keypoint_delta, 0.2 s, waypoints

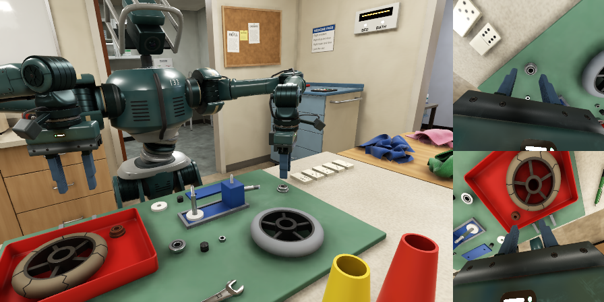R -306 205 451, -1 100 0, -97 -1 -25, 42. L 154 284 660, 0 100 0, -36 0 -93, 46. Base. Camera 360, -1 31 95, 100 5 0

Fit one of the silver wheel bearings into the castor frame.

R500500500501501501501501501 L496511497501500500498500501 B500500500
